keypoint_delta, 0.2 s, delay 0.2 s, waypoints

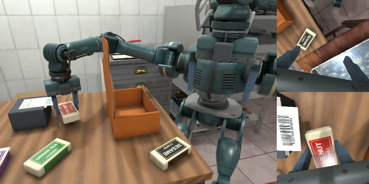R -262 331 578, 0 100 1, 84 -1 54, 56. L 185 168 386, 0 100 0, 86 0 -50, 110. Base. Camera 385, 0 41 91, 100 0 0

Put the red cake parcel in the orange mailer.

R501481500503500503497500497 L500500500 B500500500
